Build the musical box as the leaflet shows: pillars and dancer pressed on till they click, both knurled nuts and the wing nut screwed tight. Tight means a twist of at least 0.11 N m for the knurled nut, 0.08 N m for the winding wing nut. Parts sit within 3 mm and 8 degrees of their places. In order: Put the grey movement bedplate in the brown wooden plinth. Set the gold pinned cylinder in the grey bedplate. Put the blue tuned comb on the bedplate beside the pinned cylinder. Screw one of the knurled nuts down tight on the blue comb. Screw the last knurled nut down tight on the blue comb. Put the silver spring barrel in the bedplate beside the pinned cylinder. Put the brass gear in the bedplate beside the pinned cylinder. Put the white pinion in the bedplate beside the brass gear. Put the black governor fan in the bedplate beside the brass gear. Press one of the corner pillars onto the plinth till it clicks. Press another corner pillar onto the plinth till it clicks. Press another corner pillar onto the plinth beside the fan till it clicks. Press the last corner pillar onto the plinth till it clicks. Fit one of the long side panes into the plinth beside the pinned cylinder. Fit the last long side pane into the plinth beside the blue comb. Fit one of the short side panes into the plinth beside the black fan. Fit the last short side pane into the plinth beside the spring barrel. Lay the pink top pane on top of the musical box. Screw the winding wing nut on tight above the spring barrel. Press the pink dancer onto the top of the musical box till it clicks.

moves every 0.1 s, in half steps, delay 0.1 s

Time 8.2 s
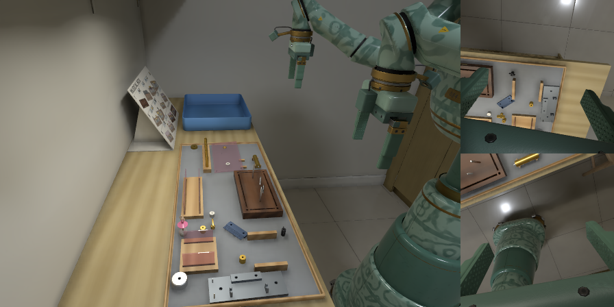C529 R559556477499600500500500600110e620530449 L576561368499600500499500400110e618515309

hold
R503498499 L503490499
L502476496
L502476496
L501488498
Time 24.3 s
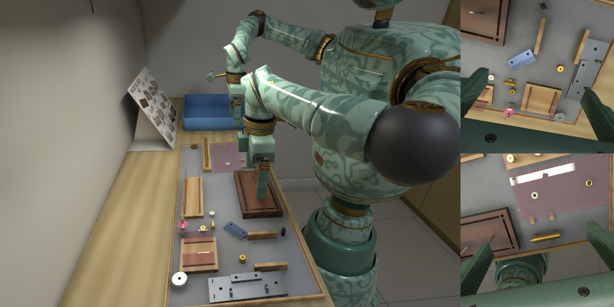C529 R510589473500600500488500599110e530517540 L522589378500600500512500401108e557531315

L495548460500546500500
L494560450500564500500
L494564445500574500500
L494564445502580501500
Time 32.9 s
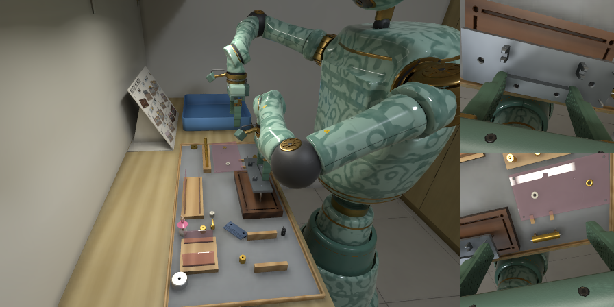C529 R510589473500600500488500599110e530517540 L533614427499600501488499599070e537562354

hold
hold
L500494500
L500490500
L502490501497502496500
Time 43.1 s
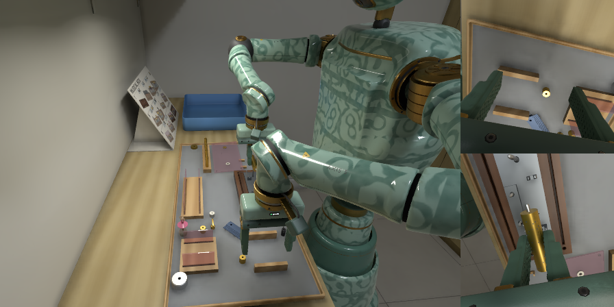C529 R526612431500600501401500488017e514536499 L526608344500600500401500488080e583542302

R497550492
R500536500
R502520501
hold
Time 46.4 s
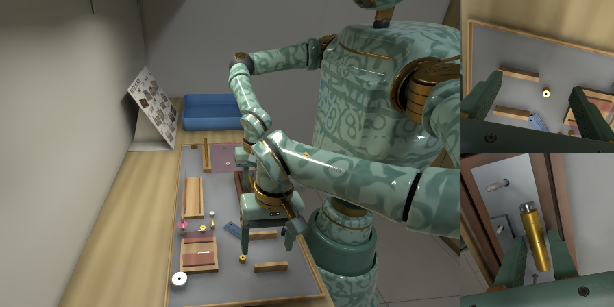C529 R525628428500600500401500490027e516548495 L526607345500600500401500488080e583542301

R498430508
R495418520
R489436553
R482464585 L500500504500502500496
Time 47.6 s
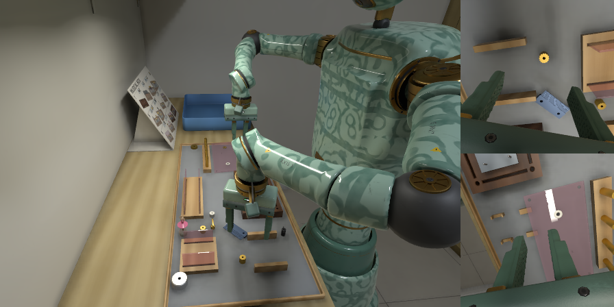C529 R515608473500600499401500490027e529534541 L517617366501600500405501531076e564551313

R479496606502500501500 L471538572502546501500
R479496601 L478540554501536503500
R482496589 L488536532501524503500
R485496575 L495528515500514500500
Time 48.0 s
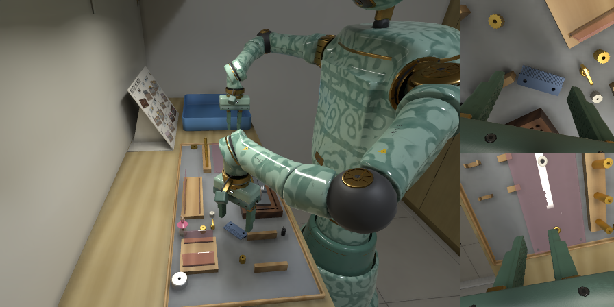C529 R510608495500600499401500489027e544535557 L511625382500600500422500562076e553559325

R488498555 L498516504
R491498536
R496498518
hold
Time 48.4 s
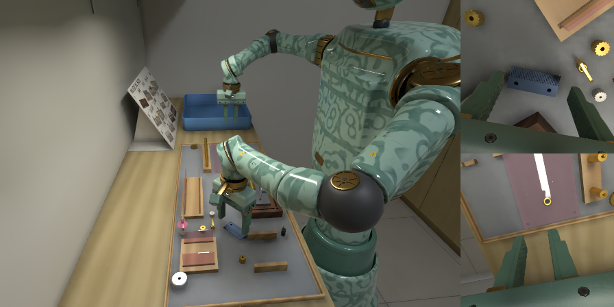C529 R507607508500600499401500490027e552535562 L510629384501600500426501567076e552561327

hold
hold
L502494501499468502473
L502488501499434502500
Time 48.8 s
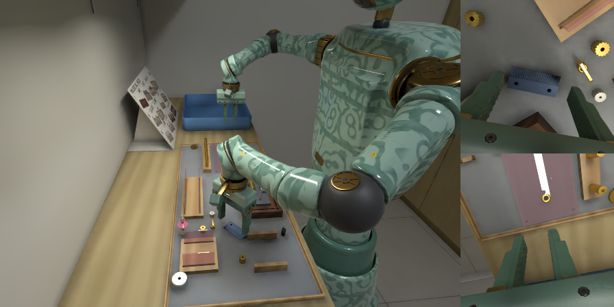C529 R507607508500600500401500490027e552535563 L510629384500600500424500565075e552561327

L502488501500420500500
L504490502500422500500
L505494503500422500500
L507498504500420500500
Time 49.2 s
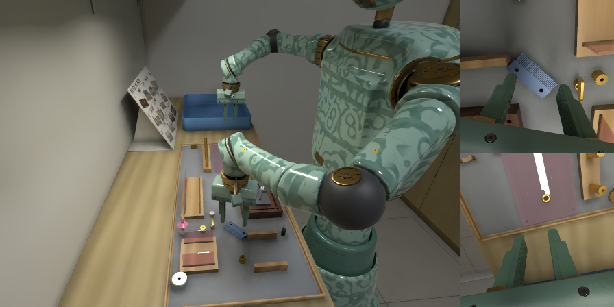C529 R507607508500600500401500490027e552535563 L510627384500600500401500512049e552559327

L507502504498420499500
L505506503497422501500
L502510501499422502500
L502510501500424500500
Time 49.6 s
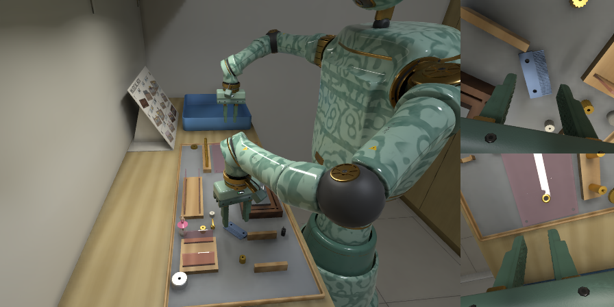C529 R507607508500600500401500490027e552535563 L511628385500600499411499455049e551558327

L502514501500444500500
L500516500500470500500
L501510498500488500500
hold
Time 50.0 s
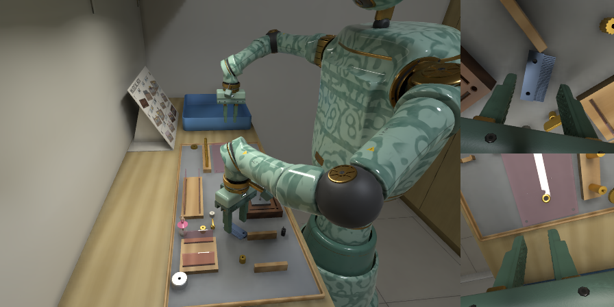C529 R507607508500600500401500490027e552535563 L511631385500600500432500426049e551559327

hold
hold
hold
L502512501
L504522502500498500500
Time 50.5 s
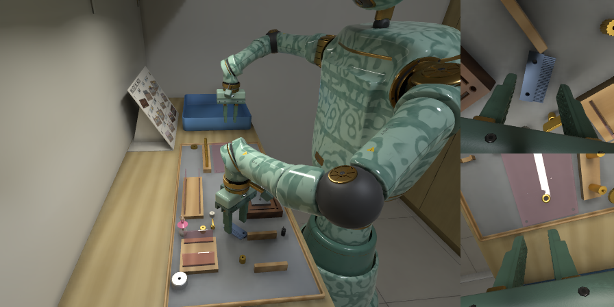C529 R507607508500600500401500490027e552535563 L511632385500600500432500426049e551559327

L503524499
L503518499
L502508501
hold
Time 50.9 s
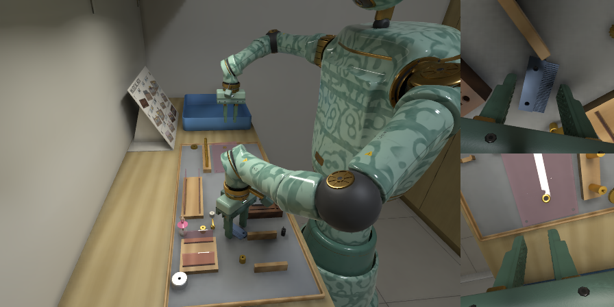C529 R507607508500600500401500490027e552535563 L512636385500600500433500426049e552562328

hold
L500500500500500500479
hold
hold
L500498500500500500493
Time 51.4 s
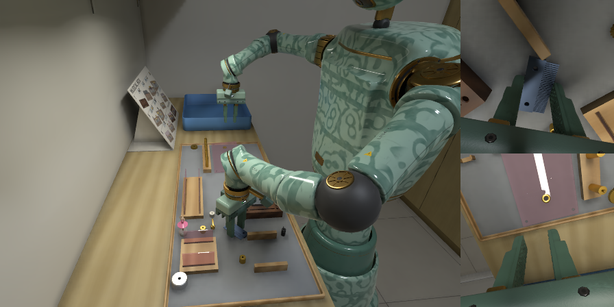C529 R507607508500600500401500490027e552535563 L512636385500600500433500426032e551562328

hold
hold
L502500501500500500504
hold
hold
L502498501
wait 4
L500482500
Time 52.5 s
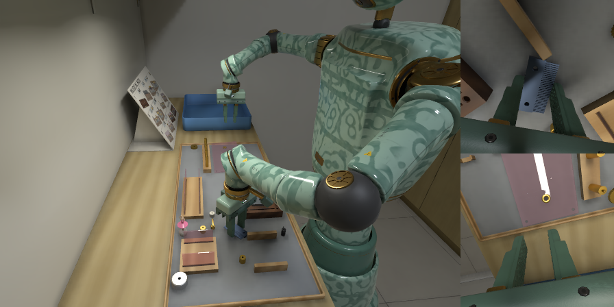C529 R507607508500600500401500490027e552535563 L512636385500600500433500426032e551562328

L500462500500504500500
L496450507500528500500
L492452516500552500500
L485468526502570501500
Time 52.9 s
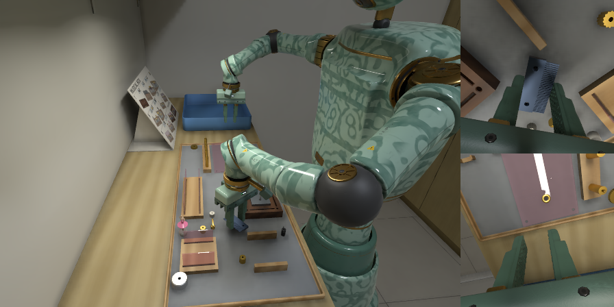C529 R507607508500600500401500490027e552535563 L511628386500600500423500436032e551558327

L479492532503576499500
L485522526501564498500
L491542518500548500500
L498542508501526503500
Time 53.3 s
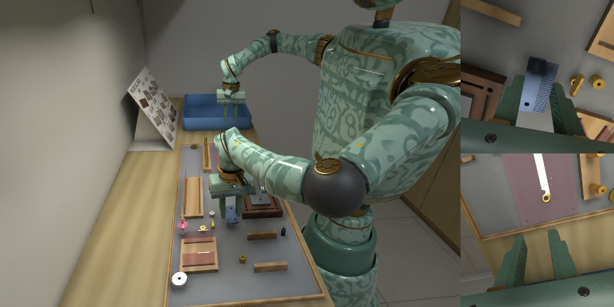C529 R507607508500600500401500490027e552535563 L508629392501600500402501481032e547559332

L500530500501508503500
L500516500
L500504500500500500500
hold
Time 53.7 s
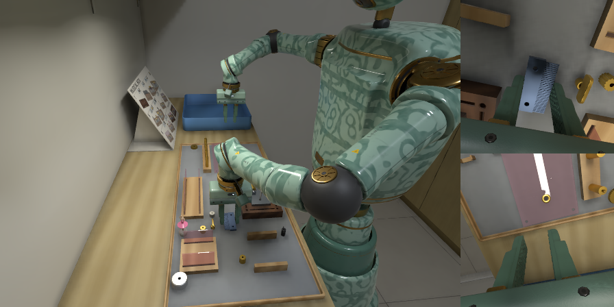C529 R507607508500600500401500490027e552535562 L507635392500600500401500488032e548564334

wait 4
L500498500
hold
hold
hold
L500502500
L502504501
L502506501
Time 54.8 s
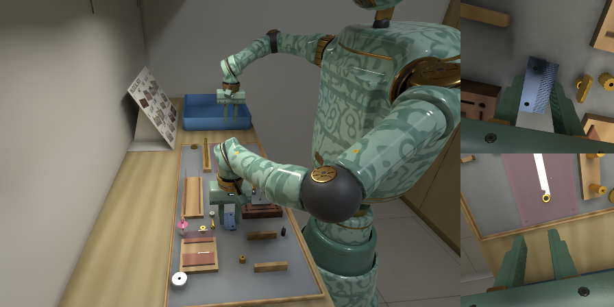C529 R507607508500600500401500490027e552535563 L507635392500600500401500488032e548564335

L502506501
L500506500
L500504500
L500498500
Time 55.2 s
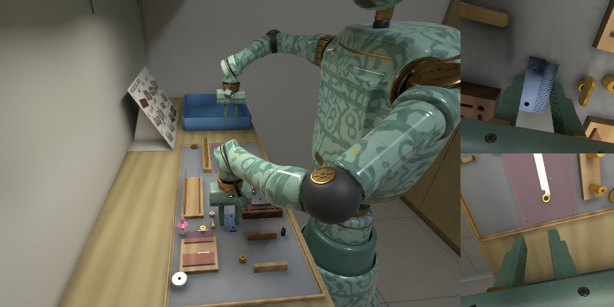C529 R507607508500600500401500490027e552535563 L507636393500600500401500488032e548565335

hold
hold
hold
hold
hold
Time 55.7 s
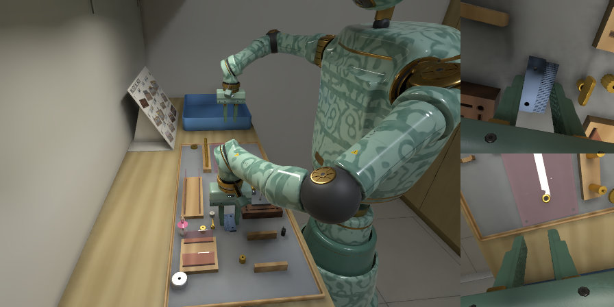C529 R507607508500600500401500490027e552535563 L507636393500600500401500488032e548565335

L501500498500500500513
hold
hold
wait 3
L500482500
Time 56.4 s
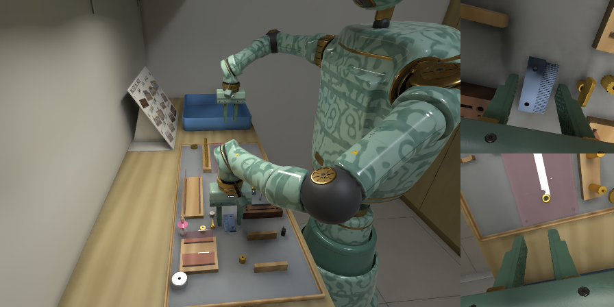C529 R507607508500600500401500490027e552535563 L507636392500600500401500488045e548565335

L500466500500498500500
L500464500500484500500
L502472501500464500500
L502480501498440499500
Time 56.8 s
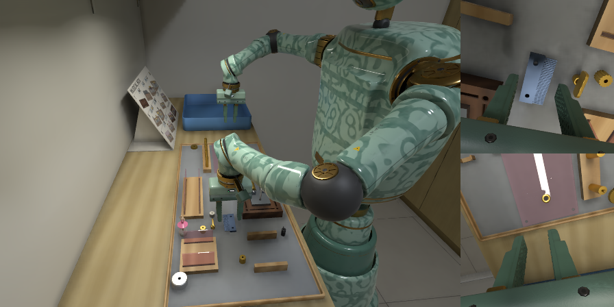C529 R507607508500600500401500490027e552535563 L507631392500600501401500483045e547562334

L501486498498422499539
L503490499498414499500
L504492500500414500500
L506496501500414500500
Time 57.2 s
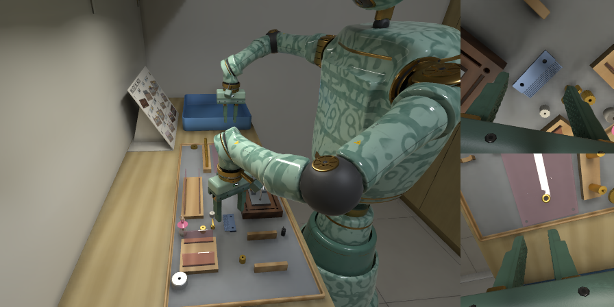C529 R507607508500600500401500490027e552535563 L507628392500600500424500435081e546558333

L508502502498414499500
L504508500498414499500
L502510501500416500500
L502514501500438500500
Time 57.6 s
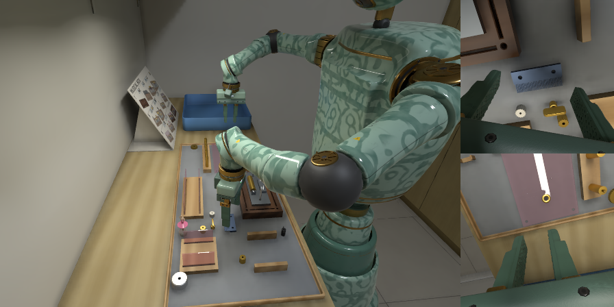C529 R507607508500600500401500490027e552535563 L508628393500600500479500402084e545557333

L500516500499462502500
L501510498499482502500
L502504501500494500500
L502500501
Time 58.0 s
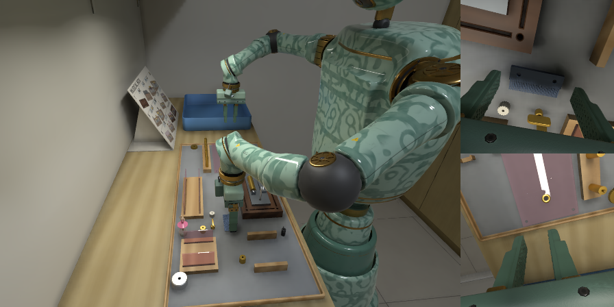C529 R507607508500600500401500490027e552535563 L508631393500600500512500401084e545557334

hold
L500500500
L500512500
L502522501
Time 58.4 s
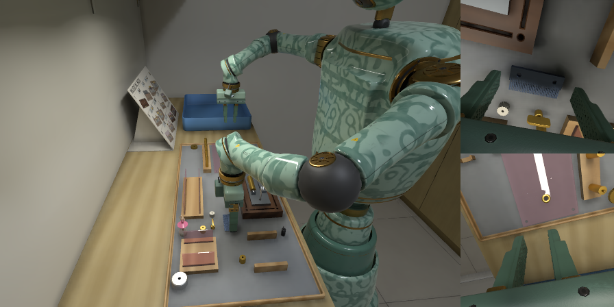C529 R507607508500600500401500490027e552535563 L508632393500600500512500401084e545558334

L502524501
L502518501
hold
hold
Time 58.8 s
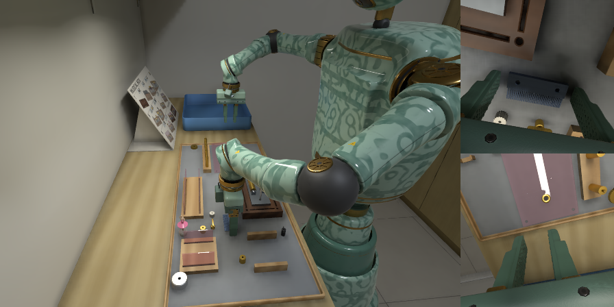C529 R507607508500600500401500490027e552535563 L509636393500600500512500401084e546560335

hold
L501500498500500500472
hold
hold
hold
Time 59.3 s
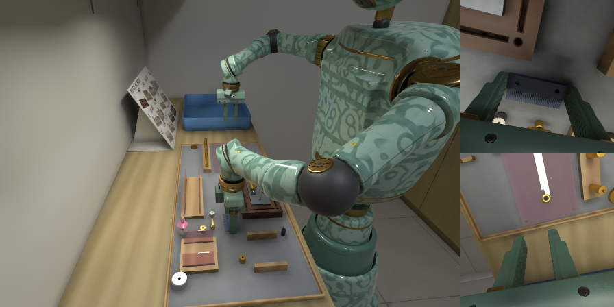C529 R507607508500600500401500490027e552535563 L509636393500600500512500401067e546561335

hold
hold
L500480500
L500456500
L500428500
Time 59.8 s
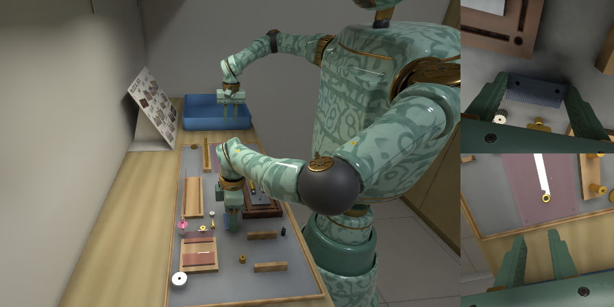C529 R507607508500600500401500490027e552535563 L509634393500600500512500401067e546560334

L501410503
L509404513
L519410529
L538440555
